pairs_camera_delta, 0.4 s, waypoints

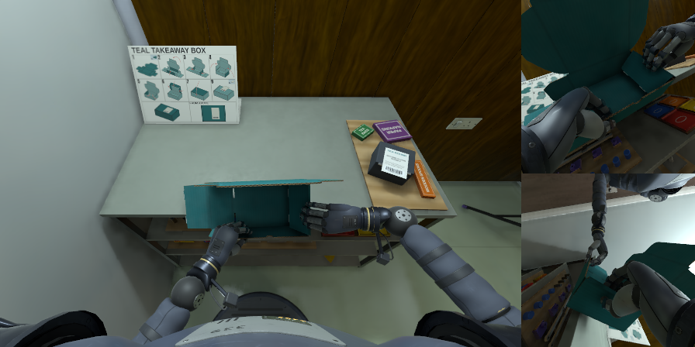R 141 126 615, -59 -7 80, -80 7 -59, 15, tips 13 34 123, 21 64 125, 4 65 125, -13 65 122, -27 65 109. L -41 184 644, 49 4 87, -16 99 5, 0, tips 15 -40 124, 21 -52 125, 4 -51 125, -12 -49 122, -27 -49 109. Base. Head 0 54. Camera 1437, 0 -59 -81

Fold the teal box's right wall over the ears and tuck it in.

R: position x=+4 y=+0 z=-7 rotation rx=-0.9 ry=-15.4 rz=-1.7 grip=-14 thumb thumb_x=+3 thumb_y=+17 thumb_z=-6 index index_x=-1 index_y=-8 index_z=-2 middle middle_x=+0 middle_y=-4 middle_z=-1 ring ring_x=+0 ring_y=-3 ring_z=-1 little little_x=+0 little_y=-2 little_z=+0 | L: position x=-1 y=+0 z=+1 rotation rx=-0.2 ry=-0.1 rz=+0.1 thumb thumb_x=+3 thumb_y=-39 thumb_z=-23 index index_x=-1 index_y=+21 index_z=-11 middle middle_x=+1 middle_y=+9 middle_z=-4 ring ring_x=+1 ring_y=+4 ring_z=-2 little little_x=+1 little_y=+1 little_z=-1 | base forward=+0 left=+0 turn_left=+0.0
